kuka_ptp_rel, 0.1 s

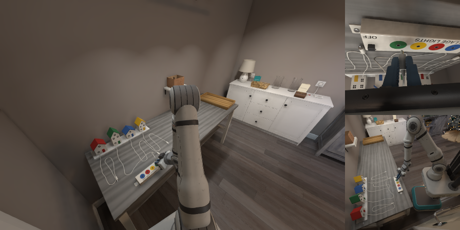R joints 22 35 144 -57 -44 2, 477 -26 851, 59 39 -71, -55 83 0, 11. Torso joints 500. Base. Camera 2 108 1551, 74 -39 -55, -47 -88 0

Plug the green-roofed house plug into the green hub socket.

PTP_REL {A1 0.13, A2 0.25, A3 -0.20, A4 -0.10, A5 -0.03, A6 -0.04}
GRIP(0.0)
